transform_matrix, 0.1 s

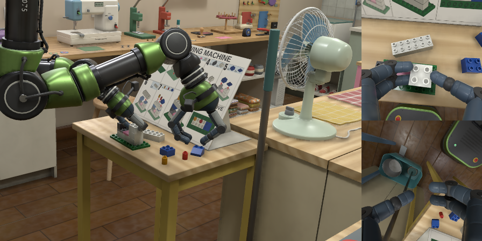R 399 -358 907, -1 1 -100, -59 81 1, 22, tips 0 -20 130, 12 19 130, -12 19 130. L 466 -33 833, 65 8 -76, 4 -100 -8, 25, tips 0 20 127, 12 -21 130, -12 -22 130. Base. Camera -342 -1149 1323, 62 72 -32, 77 -64 6
right matrix: -0.810 -0.586 -0.006 0.399 -0.586 0.810 0.006 -0.358 0.001 0.008 -1.000 0.907; gripper: 0.022; thumb: 0.000 -0.020 0.130; index: 0.012 0.019 0.130; middle: -0.012 0.019 0.130
left matrix: 0.760 0.035 0.649 0.466 -0.023 -0.996 0.081 -0.033 0.649 -0.077 -0.757 0.833; gripper: 0.025; thumb: 0.000 0.020 0.127; index: 0.012 -0.021 0.130; middle: -0.012 -0.022 0.130
base: 0.000 0.000 0.000

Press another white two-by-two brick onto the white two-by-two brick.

right matrix: -0.810 -0.586 -0.006 0.399 -0.586 0.810 0.007 -0.358 0.001 0.009 -1.000 0.907; index: 0.012 0.019 0.131; middle: -0.012 0.019 0.131
left matrix: 0.765 0.035 0.643 0.465 -0.025 -0.996 0.084 -0.032 0.644 -0.080 -0.761 0.828; gripper: 0.010; thumb: 0.000 0.006 0.119; index: 0.012 -0.007 0.123; middle: -0.012 -0.007 0.124
